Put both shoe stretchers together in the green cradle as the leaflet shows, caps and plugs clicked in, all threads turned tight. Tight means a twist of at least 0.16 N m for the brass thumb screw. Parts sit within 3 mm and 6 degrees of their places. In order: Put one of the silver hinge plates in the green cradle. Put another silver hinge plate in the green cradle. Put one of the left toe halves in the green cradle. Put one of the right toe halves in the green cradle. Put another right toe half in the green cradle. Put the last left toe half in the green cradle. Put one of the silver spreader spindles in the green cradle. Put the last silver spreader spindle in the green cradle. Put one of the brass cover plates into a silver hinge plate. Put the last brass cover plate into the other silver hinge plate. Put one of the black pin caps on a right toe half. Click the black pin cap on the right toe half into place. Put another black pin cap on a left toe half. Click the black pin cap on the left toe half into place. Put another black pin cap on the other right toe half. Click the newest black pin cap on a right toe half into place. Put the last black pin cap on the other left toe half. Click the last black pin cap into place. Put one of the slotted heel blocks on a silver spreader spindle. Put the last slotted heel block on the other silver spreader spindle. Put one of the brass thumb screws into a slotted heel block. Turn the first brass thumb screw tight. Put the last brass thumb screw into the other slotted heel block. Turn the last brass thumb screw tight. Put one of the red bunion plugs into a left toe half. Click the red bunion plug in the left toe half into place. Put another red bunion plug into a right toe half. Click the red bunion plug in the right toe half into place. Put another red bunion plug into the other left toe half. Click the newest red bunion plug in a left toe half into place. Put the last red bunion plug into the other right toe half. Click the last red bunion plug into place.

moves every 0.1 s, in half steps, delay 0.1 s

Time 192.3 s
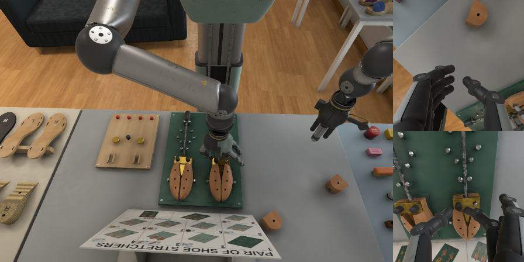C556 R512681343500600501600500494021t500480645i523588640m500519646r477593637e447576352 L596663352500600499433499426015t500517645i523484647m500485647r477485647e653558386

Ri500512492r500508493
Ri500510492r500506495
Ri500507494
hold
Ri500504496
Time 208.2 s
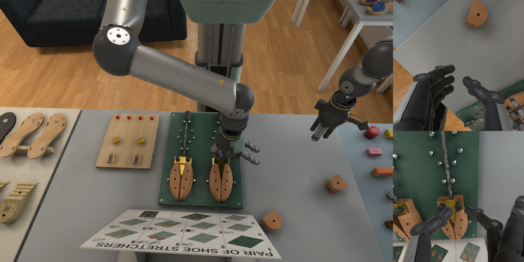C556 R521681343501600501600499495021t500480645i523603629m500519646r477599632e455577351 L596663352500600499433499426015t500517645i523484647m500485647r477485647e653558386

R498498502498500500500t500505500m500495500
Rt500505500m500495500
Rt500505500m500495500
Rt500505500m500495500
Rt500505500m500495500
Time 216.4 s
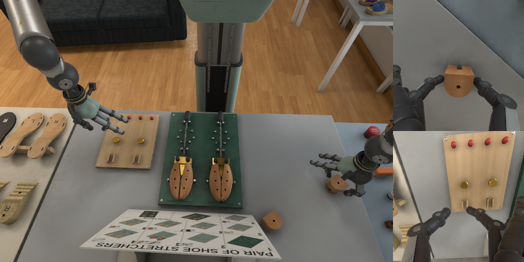C556 R408664364501600500600499495030t500475645i523603629m500523647r477598633e374562422 L616692321500600500551500414055t500538645i523397629m500465646r477400631e642572373

Lt500495500m500505500
Lt500495500m500505500
Lt500495500m500505500
Lt500496499i500500501m500506499r500498498
Lt500488497i500503503m500518495r500501500
Lt500480494i500506505m500529490r500503503
Lt500478493i500506505m500532488r500506504
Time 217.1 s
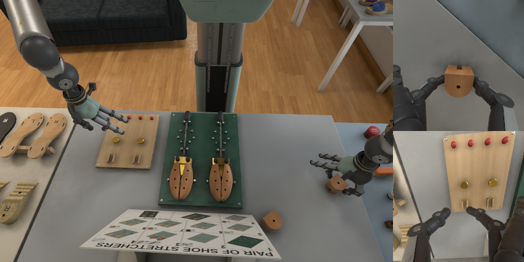C556 R408664364501600500600499495030t500475645i523603629m500523647r477598633e374562422 L616692321500600500551500414045t500532645i523398630m500470646r477402633e642572373

L500490502t500477493i500506505m500533488r500506504
L500476502i500506505r500506504
L498458502500502500500t500478494i500507505r500507504
L495446505i500507505r500507504
L483438510500510500500i500507504r500507504
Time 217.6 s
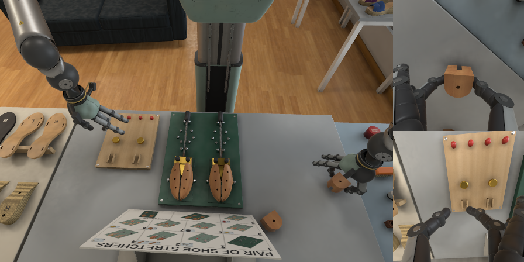C556 R408664364501600500600499495030t500475645i523603629m500523647r477598633e374562422 L616686321500600500550500413044t500531645i523408638m500470646r477411639e645568375

L464440521500524500500i500507504r500507504e506470503
L437452532500538500500i500506504r500507504e500474496
Re501496492 L413472545500554502500i500506503r500506503e488484481
L398490553502564502500
L392496556500566500500i500502501
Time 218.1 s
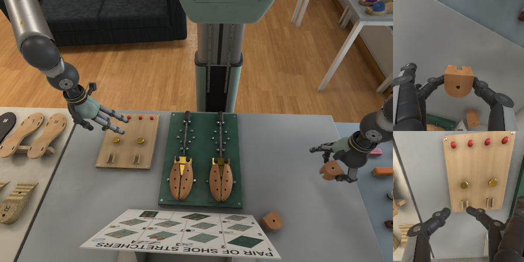C556 R408663364501600500600499495030t500475645i523603629m500523647r477598633e374561422 L600674329499600499517500401043t500531645i523418643m500470646r477421645e644563373

L392500556500566500500i500502501
L392498556500568500500
L390498558500568502500e437500443
L392498556500566502500
L394498555500568500500
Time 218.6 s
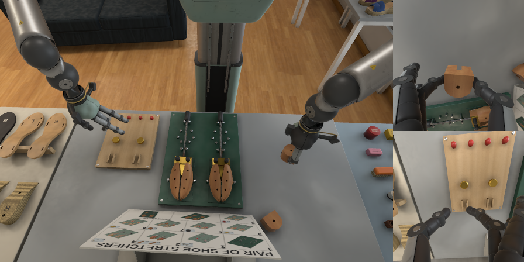C556 R408664364501600500600499495030t500475645i523603629m500523647r477598633e374561421 L569674345499600500454499411043t500531645i523420645m500470646r477422645e628563359

L396500555502566500500
L390500556500568502500
L392500556500568502500e389506451
L394498555500566500500
L394496555500566500500
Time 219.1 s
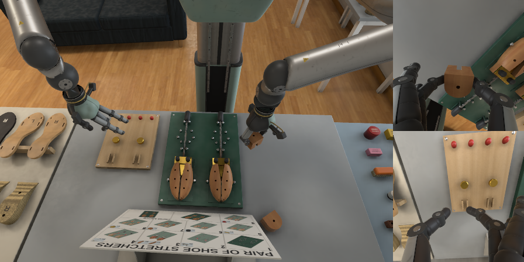C556 R408664364501600500600499495030t500475645i523603629m500523647r477598633e374561422 L539675360499600500409499457043t500531645i523420645m500470646r477422645e599566346

L400504553500562502500
L417518545500554502500
L443528531500538502500
L476532515500518500500
L499524504
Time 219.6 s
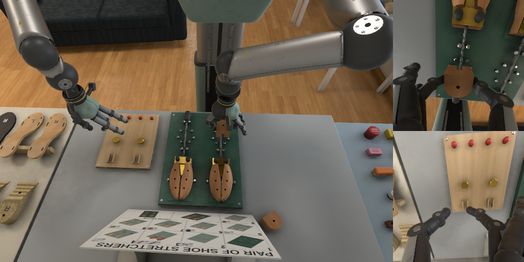C556 R408664364501600500600499495030t500475645i523603629m500523647r477598633e374561421 L517679372499600501400499504043t500531645i523420645m500470646r477422645e575572344

L504510501
hold
hold
L500498502
hold
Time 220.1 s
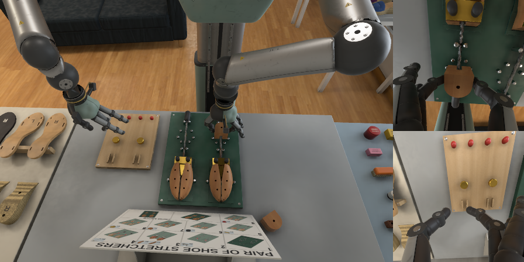C556 R408664364501600500600499495030t500475645i523603629m500523647r477598633e374561422 L517681372499600501400499504043t500531645i523420645m500470646r477422645e575573344

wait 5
L502498502
hold
hold
L502508504498500500500
L504518503
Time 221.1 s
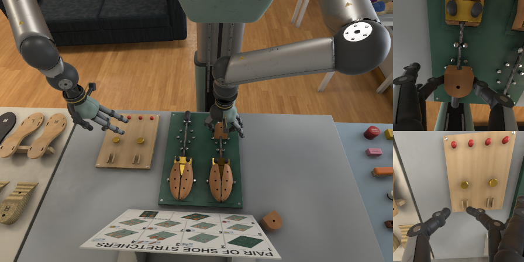C556 R408664364501600500600499495030t500475645i523603629m500523647r477598633e374561422 L517682372499600500400499504043t500531645i523420645m500470646r477422645e575574344

L502522504
L502522502
L502520502
L502518502
hold
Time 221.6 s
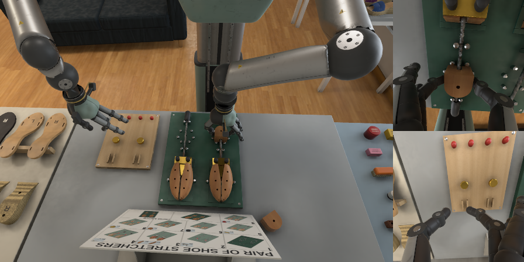C556 R408664364501600500600499495030t500475645i523603629m500523647r477598633e374561422 L517688372499600500400499504043t500531645i523420645m500470646r477422645e575578345

hold
L502498502
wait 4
L502500502t500489498m500518496
Lt500501500m500501500
Lm500499500
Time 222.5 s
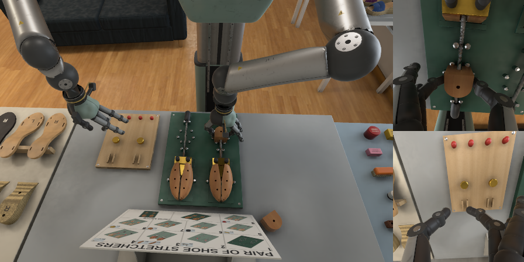C556 R408664364501600500600499495030t500475645i523603629m500523647r477598633e374561422 L517689372499600500400499504046t500533645i523420645m500469646r477422645e575578345

hold
Lt500500499m500499500
Lt500501500
Lt500505500i500498499m500496500r500498499
Lt500508500i500488493m500492500r500487493
Li500484490m500493500r500484491
Lt500504500i500484489m500496500r500484490
L502496502i500487491m500499500r500488491
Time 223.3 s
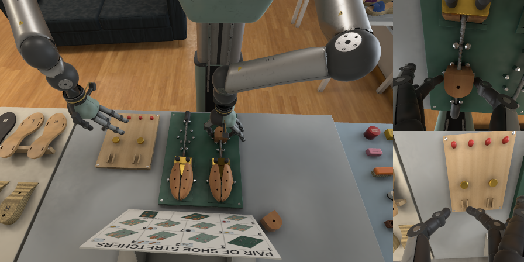C556 R408664364501600500600499495030t500475645i523603629m500523647r477598633e374561422 L517689372499600500400499504061t500540645i523409638m500461646r477409638e575578345

L502482502r500491493
L502470502i500495496r500494495
L500466502i500498498
L500468504r500499499
L502480502i500499499r500498498
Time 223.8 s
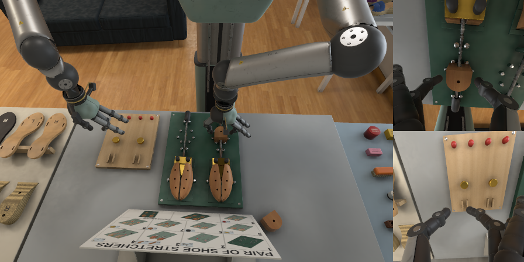C556 R408664364501600500600499495030t500475645i523603629m500523647r477598633e374561422 L517683372499600500400499504062t500541645i523398630m500461646r477399631e575574344

hold
hold
Lr500497497
hold
Lt500505502i500504503m500495501r500501501
Lt500517504i500513510m500484503r500508507
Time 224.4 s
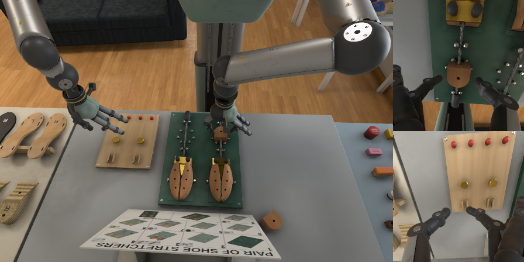C556 R408664364501600500600499495030t500475645i523603629m500523647r477598633e374561422 L517681372499600500400499504064t500541645i523398630m500460647r477400631e575573344

Lt500526502i500522514m500477502r500518512
Lt500529499i500524514m500471499r500524514
hold
Lt500511498
Lt500506498r500504501
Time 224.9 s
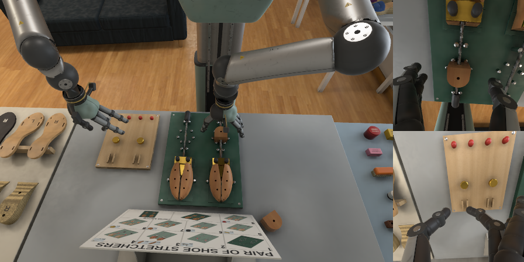C556 R408664364501600500600499495030t500475645i523603629m500523647r477598633e374561422 L517681372499600500400499504126t500572646i523424646m500428647r477424646e575573344

hold
L504498500500498500500t500500499i500503500m500501499r500503500
L509496489500488500500t500496499i500506500m500504499r500505500
L517496472500476500500t500492500i500509500m500508500r500508500
L528494448500458500500t500490500i500510500m500509500r500510500
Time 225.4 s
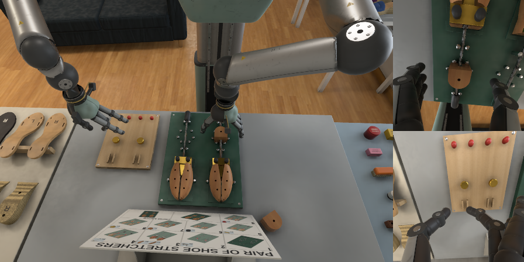C556 R408664364501600500600499495030t500475645i523603629m500523647r477598633e374561422 L519681369500600500400500495121t500570645i523432647m500431647r477431647e578573344

L537492427500442500500t500490500i500510500m500510500r500511500e555488501
L547492408498428500500t500492500i500510500m500511500r500511500e563488504
L552490397498420500500t500494500i500511500m500511500r500511500e561488507
L552490395500418500500t500494500i500511500m500511500r500511500
L552490395500418500500t500494500i500512500m500511500r500511500
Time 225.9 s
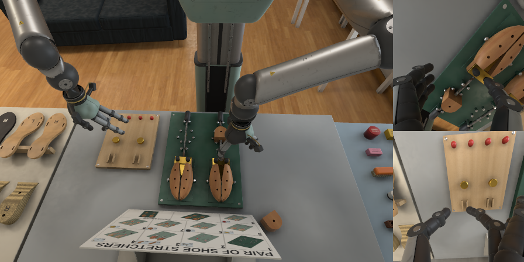C556 R408664364501600500600499495030t500475645i523603629m500523647r477598633e374561422 L530679343500600500426500433093t500559646i523448647m500448647r477448647e595570345

L552488397500418500500t500493499i500511500m500511500r500511500
L554488395498416500500t500492499i500505500m500510500r500505500
L553490393498416500500t500491499i500505500m500505500r500505500
L552490395498420500500t500490500i500504500m500503500r500504500
L551488393498418500500t500494500i500501500m500500499r500500499
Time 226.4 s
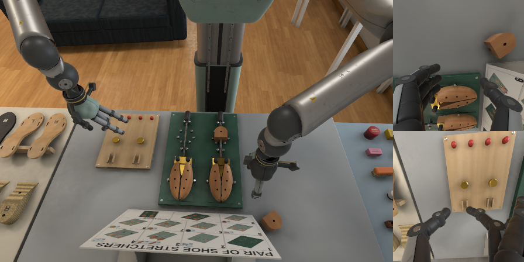C556 R408664364501600500600499495030t500475645i523603629m500523647r477598633e374561422 L544676313499600500496500400071t500548645i523458647m500459647r477458647e601571347

L550490399500420500500t500499500i500502500m500503500r500502500
L545500410500428500500m500501500
L537512427498442498500t500498500
L523522457498466498500t500495500
L508526487498488500500
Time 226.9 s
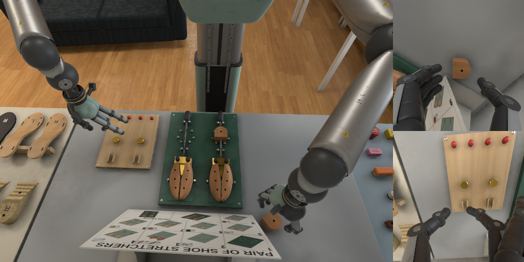C556 R408664364501600500600499495030t500475645i523603629m500523647r477598633e374561422 L554678291499600501552501415067t500545645i523460647m500461647r477460647e593576346

L504516500t500498500i500502500m500501500r500502500
Lt500495500i500504500m500503500r500504500
Lt500499500i500501500m500501500r500501500
L502500504t500499500i500499500m500499500r500499500
hold
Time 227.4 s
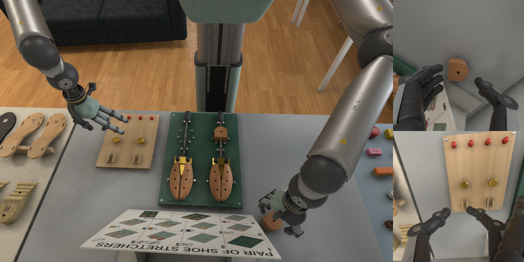C556 R408664364501600500600499495030t500475645i523603629m500523647r477598633e374561422 L554680290499600500553500415061t500541645i523462647m500462647r477462647e593577346

hold
hold
L502514502
L502530502
L500538504500502502500
L502536502
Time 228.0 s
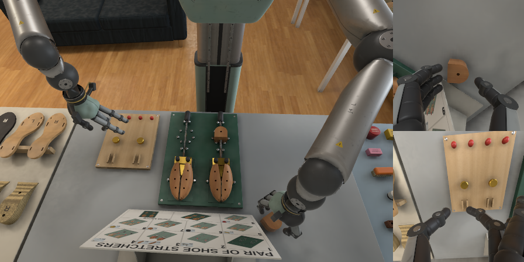C556 R408664364501600500600499495030t500475645i523603629m500523647r477598633e374561422 L554685290499600500553501415063t500541645i523461647m500461647r477461647e591580346

L502532502
L502526504
L502514504
hold
hold
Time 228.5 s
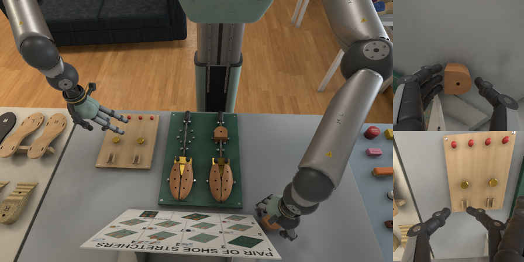C556 R408664364501600500600499495030t500475645i523603629m500523647r477598633e374561422 L554692290499600500552501415063t500541645i523461647m500461647r477461647e588584347

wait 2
Lt500497500i500504500m500504500r500504500
Lt500495500i500505500m500505500r500505500
Li500505500m500505500r500505500
Lt500495500i500505500m500505500r500505500
Lt500495500i500505500m500505500r500505500
Lt500495500i500505500m500505500r500505500
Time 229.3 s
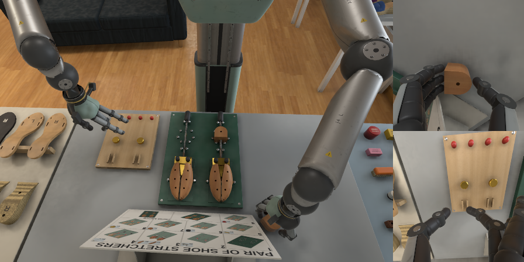C556 R408664364501600500600499495030t500475645i523603629m500523647r477598633e374561422 L554692290499600500552501415052t500536645i523466647m500466647r477466647e588584347

Lt500495500i500505500m500505500r500505500
Lt500499500i500505500m500505500r500505500
Lt500497500i500501500m500501500r500501500
Lt500493498i500502499m500502499r500502499
Lt500489498i500503499m500503499r500503499
hold
L506498501i500505499m500505499r500505499
L514498496
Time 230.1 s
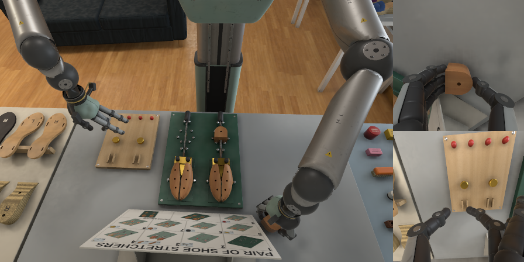C556 R408664364501600500600499495030t500475645i523603629m500523647r477598633e374561422 L554692290499600500552501415046t500533645i523469647m500469647r477469647e588584347

L523498489
L527496487
L527496487
L525496489
L517498494
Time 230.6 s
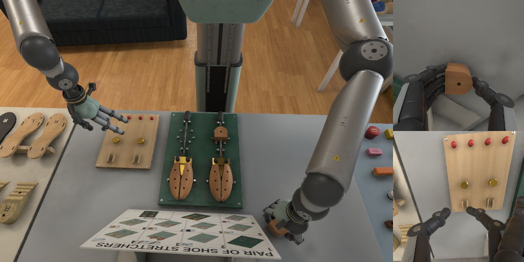C556 R408664364501600500600499495030t500475645i523603629m500523647r477598633e374561422 L560692286498600500552501415046t500533645i523470647m500470647r477470647e587584347

hold
L504498503
hold
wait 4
L503498506
hold
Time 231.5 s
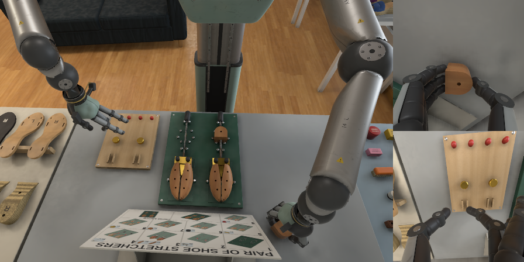C556 R408664364501600500600499495030t500475645i523603629m500523647r477598633e374561422 L562692286499600500552501415046t500533645i523470647m500470647r477470647e587584347

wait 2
Lt500495499i500503499m500503499r500503499
Lt500501500i500501500m500501500r500501500
Li500499500m500499500r500499500
hold
Lt500501500i500498500m500498500r500498500
Li500498500m500498500r500498500
Lt500505500i500495500m500495500r500495500
Lt500507500i500493500m500493500r500493500
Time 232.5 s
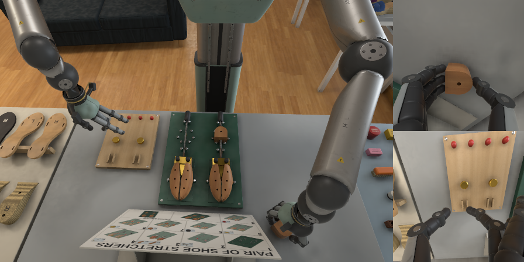C556 R408664364501600500600499495030t500475645i523603629m500523647r477598633e374561422 L562692286499600500552501415050t500535645i523467647m500467647r477467647e587584347

Lt500505500
hold
L502496504
L502486504
L502472504
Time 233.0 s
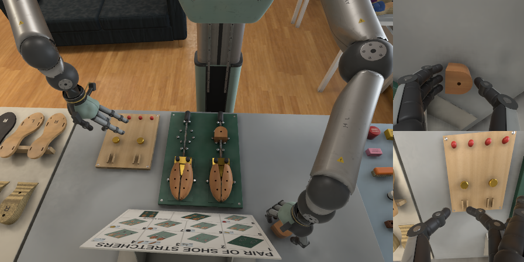C556 R408664364501600500600499495030t500475645i523603629m500523647r477598633e374561422 L562691286499600500552501415062t500541645i523461647m500461647r477461647e588583347

L500460504
L500456504500500498500
L502460504
L502472504
L502484504
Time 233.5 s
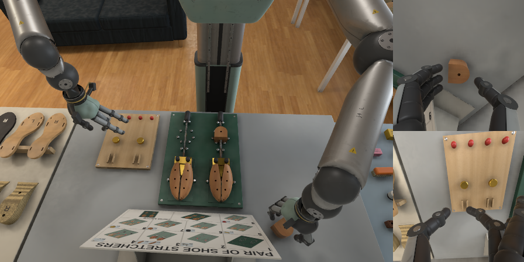C556 R408664364501600500600499495030t500475645i523603629m500523647r477598633e374561422 L562681286500600500552500415062t500541645i523461647m500461647r477461647e593577346

hold
hold
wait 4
Lt500502501i500496501m500498501r500496501
Lt500511502i500485501m500489502r500485501
Lt500523503i500459496m500477502r500459496
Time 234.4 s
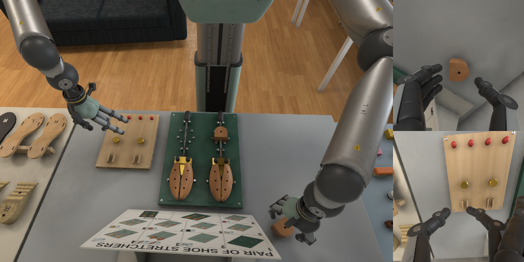C556 R408664364501600500600499495030t500475645i523603629m500523647r477598633e374561422 L562680286500600500552500415067t500543646i523457648m500458648r477457648e593577346

Lt500527501i500449488m500471500r500449488
Lt500524499i500458486m500475498r500458486
Li500475487r500475487
Lt500510497i500486490r500487490
Lt500505498
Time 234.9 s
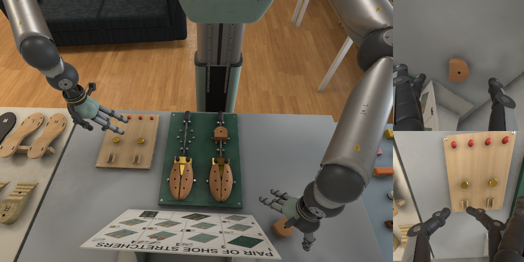C556 R408664364501600500600499495030t500475645i523603629m500523647r477598633e374561422 L562680286500600500552500415126t500573647i523401633m500426647r477402633e593577346

hold
L502498504500506500500t500498499m500503499r500496496e490494497
L502498504500518500500t500494500m500507500
L502498502500536500500t500491500m500510500
L502500504500556500500t500490500m500510500
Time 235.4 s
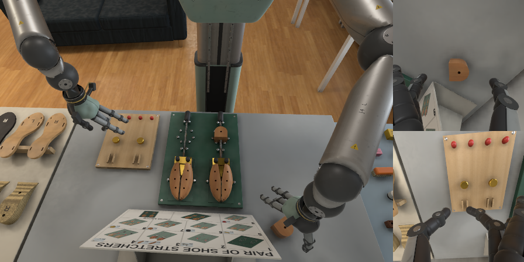C556 R408664364501600500600499495030t500475645i523603629m500523647r477598633e374561422 L562680286500600500539500408118t500569646i523397629m500433647r477402633e592575346

L500498504500572502500t500491499m500510499
L501498506500584502500t500492499m500510499
L502498504500592500500t500494499m500510499
L503500506500590500500t500494500m500511500
L500498504500590502500t500493500m500511500
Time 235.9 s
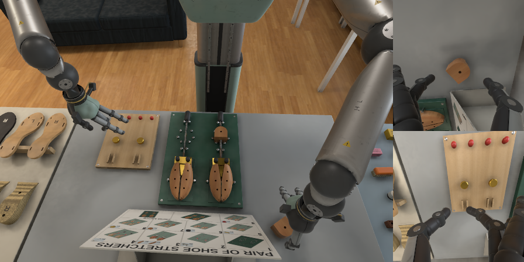C556 R408664364501600500600499495030t500475645i523603629m500523647r477598633e374561422 L561681286500600500461500408091t500558645i523397629m500449646r477402633e591571345

L501500506500588502500t500492500m500506501
L500502504500578502500t500491500m500506500e492500501
L502504504500556500500t500491500m500505500
L502504504500532500500t500491500e494512503
L502502504498514500500t500502500m500502500
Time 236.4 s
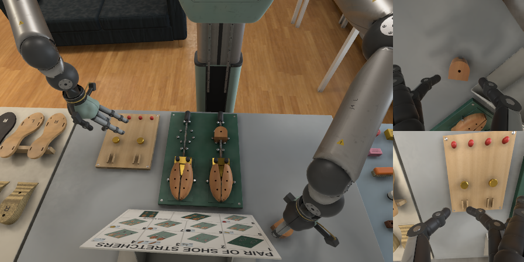C556 R408664364501600500600499495030t500475645i523603629m500523647r477598633e374561422 L561681287499600500415499447071t500547645i523397629m500459646r477402633e591570345

Lt500499500i500502502m500507500r500497497
Lt500502500i500501500m500501500r500496496
Lt500497499
Lt500495500
hold
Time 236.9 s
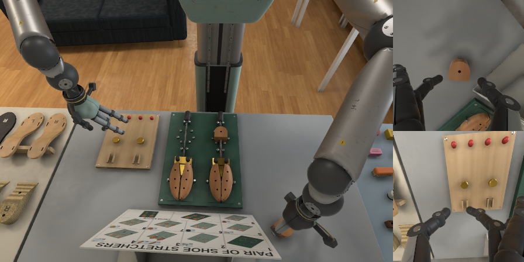C556 R408664364501600500600499495030t500475645i523603629m500523647r477598633e374561422 L561682287499600500415499448067t500546645i523402633m500461646r477402634e591570345

Lt500499500i500496496m500501500
Lt500497500i500496497m500506500r500496497
Lt500499500i500495496m500499500r500495495
Lt500498500m500498500r500496496
L502506502r500497497
L502518502
